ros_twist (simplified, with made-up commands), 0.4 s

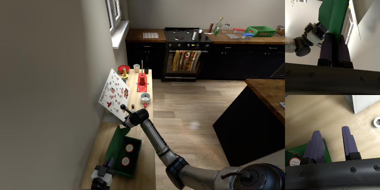R 585 -271 180, 60 23 -77, 36 -93 0, 34. L 469 -61 164, 50 -83 -26, 86 51 1, 7. Base. Camera 217 -58 864, 49 -50 -72, -71 -70 0

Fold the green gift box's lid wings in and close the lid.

right_twist: {linear: {x: -0.084, y: 0.052, z: -0.005}, angular: {x: 0.01, y: -0.03, z: -0.01}}
right_gripper: {position: 0.034}
left_twist: {linear: {x: -0.007, y: -0.004, z: 0.000}, angular: {x: 0.06, y: -0.08, z: 0.00}}
left_gripper: {position: 0.007}
cmd_vel: {linear: {x: 0.000, y: 0.000}, angular: {z: 0.000}}
